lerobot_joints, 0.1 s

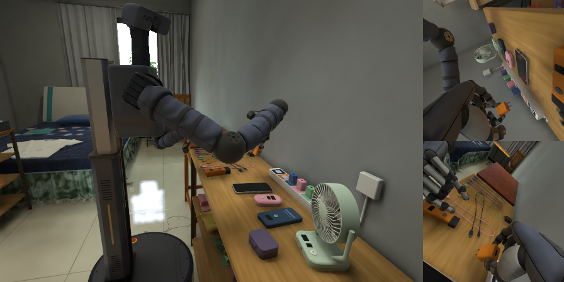R joints 58 34 -49 88 89 -83 -48, 544 -117 154, 2 1 -100, 1 100 1, 13, tips 16 31 123, 14 73 124, 7 45 63, -10 42 57, -22 41 51. L joints 5 16 -56 132 -20 -49 -48, 415 -53 148, 96 -1 -28, 0 100 -2, 27, tips 15 -18 124, 15 -75 125, 6 -44 67, -10 -40 59, -21 -40 54. Torso joints 677. Base. Camera 139 -950 442, 21 94 -28, 98 -21 3
{"right_j1.pos": 58.0, "right_j2.pos": 34.3, "right_j3.pos": -49.0, "right_j4.pos": 88.0, "right_j5.pos": 89.2, "right_j6.pos": -82.6, "right_j7.pos": -47.5, "right_grip.pos": 13, "right_thumb_x.pos": 15.8, "right_thumb_y.pos": 31.4, "right_thumb_z.pos": 123.1, "right_index_x.pos": 14.1, "right_index_y.pos": 73.2, "right_index_z.pos": 124.4, "right_middle_x.pos": 6.6, "right_middle_y.pos": 45.1, "right_middle_z.pos": 62.8, "right_ring_x.pos": -10.2, "right_ring_y.pos": 41.8, "right_ring_z.pos": 56.8, "right_little_x.pos": -21.8, "right_little_y.pos": 41.4, "right_little_z.pos": 51.5, "left_j1.pos": 4.7, "left_j2.pos": 16.5, "left_j3.pos": -56.2, "left_j4.pos": 131.7, "left_j5.pos": -19.8, "left_j6.pos": -48.6, "left_j7.pos": -48.4, "left_grip.pos": 28, "left_thumb_x.pos": 15.0, "left_thumb_y.pos": -17.6, "left_thumb_z.pos": 124.1, "left_index_x.pos": 15.0, "left_index_y.pos": -75.0, "left_index_z.pos": 125.4, "left_middle_x.pos": 6.3, "left_middle_y.pos": -43.9, "left_middle_z.pos": 67.5, "left_ring_x.pos": -9.7, "left_ring_y.pos": -39.7, "left_ring_z.pos": 59.2, "left_little_x.pos": -21.4, "left_little_y.pos": -39.5, "left_little_z.pos": 53.6, "t1.pos": 677.0, "forward.pos": 0.0, "left.pos": 0.0, "turn_left.pos": 0.0}

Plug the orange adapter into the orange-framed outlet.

{"right_j1.pos": 57.8, "right_j2.pos": 34.6, "right_j3.pos": -47.9, "right_j4.pos": 83.9, "right_j5.pos": 85.4, "right_j6.pos": -77.7, "right_j7.pos": -56.9, "right_grip.pos": 0, "right_thumb_x.pos": 20.8, "right_thumb_y.pos": 72.4, "right_thumb_z.pos": 100.1, "right_index_x.pos": 25.9, "right_index_y.pos": 18.5, "right_index_z.pos": 93.7, "right_middle_x.pos": 6.6, "right_middle_y.pos": 45.1, "right_middle_z.pos": 62.7, "right_ring_x.pos": -10.5, "right_ring_y.pos": 41.8, "right_ring_z.pos": 56.8, "right_little_x.pos": -21.6, "right_little_y.pos": 42.1, "right_little_z.pos": 50.7, "left_j1.pos": 11.6, "left_j2.pos": 20.8, "left_j3.pos": -49.7, "left_j4.pos": 136.2, "left_j5.pos": -1.9, "left_j6.pos": -57.9, "left_j7.pos": -46.7, "left_grip.pos": 29, "left_thumb_x.pos": 15.2, "left_thumb_y.pos": -16.7, "left_thumb_z.pos": 124.1, "left_index_x.pos": 15.1, "left_index_y.pos": -75.8, "left_index_z.pos": 125.3, "left_middle_x.pos": 6.3, "left_middle_y.pos": -43.7, "left_middle_z.pos": 72.9, "left_ring_x.pos": -9.7, "left_ring_y.pos": -39.7, "left_ring_z.pos": 63.2, "left_little_x.pos": -21.7, "left_little_y.pos": -39.3, "left_little_z.pos": 56.1, "t1.pos": 677.0, "forward.pos": 0.0, "left.pos": 0.0, "turn_left.pos": 0.0}
